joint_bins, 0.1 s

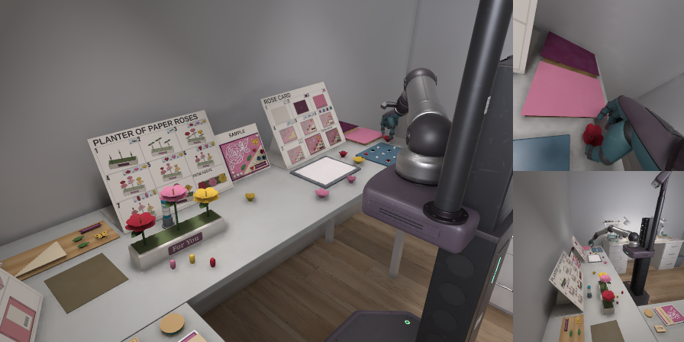R joints 59 80 -6 31 37 39 -49, 500 -635 38, 1 -1 -100, 85 -53 2, 33, tips 15 14 124, 15 80 125, 6 44 74, -10 40 66, -21 39 60. Torso joints 654. Base. Camera -281 906 645, 67 -60 -44, -68 -74 -2

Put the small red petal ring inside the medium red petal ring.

128 129 128 127 128 128 128 89 128 128 128 128 128 128 128 128 128 128 128 128 128 128 128 128 128 128 128
